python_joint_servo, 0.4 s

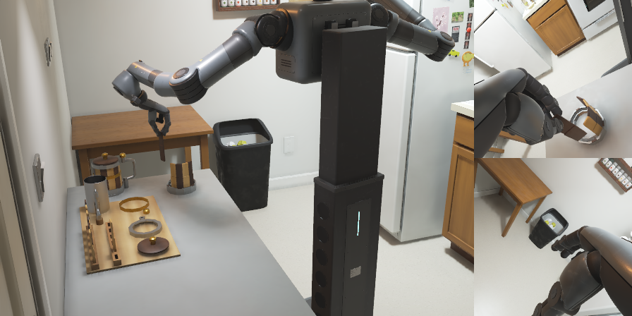R joints -29 61 57 134 80 -89 13, 374 -478 1343, 0 0 -100, 100 0 0, 96, tips 17 -13 122, 29 106 123, 6 107 125, -18 107 121. L joints -8 61 8 94 100 -92 -90, 395 459 1066, 0 -3 -100, -3 100 -3, 0, tips 17 -38 123, 24 -56 124, 6 -54 124, -14 -43 56. Torso joints 893. Base. Camera -1296 1072 1603, 82 -45 -34, -49 -87 -3
right.servo_j([-0.513, 1.061, 0.992, 2.342, 1.400, -1.547, 0.226])
right.gripper.move(0.096)
right.move_thumb(0.017, -0.013, 0.122)
right.move_index(0.029, 0.106, 0.123)
right.move_middle(0.006, 0.107, 0.125)
right.move_ring(-0.018, 0.107, 0.121)
left.servo_j([-0.131, 1.065, 0.146, 1.640, 1.748, -1.612, -1.566])
left.gripper.move(0.000)
left.move_thumb(0.017, -0.038, 0.123)
left.move_index(0.024, -0.056, 0.124)
left.move_middle(0.006, -0.054, 0.124)
left.move_ring(-0.014, -0.043, 0.056)
torso.move(0.893)
base.move(0.000, 0.000, 0.000)

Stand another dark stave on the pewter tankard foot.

right.servo_j([-0.513, 1.060, 0.992, 2.342, 1.400, -1.547, 0.225])
left.servo_j([-0.025, 0.961, -0.024, 1.465, 1.637, -1.564, -1.732])
left.move_thumb(0.017, -0.050, 0.119)
left.move_index(0.024, -0.050, 0.121)
left.move_middle(0.006, -0.047, 0.120)
left.move_ring(-0.013, -0.043, 0.056)
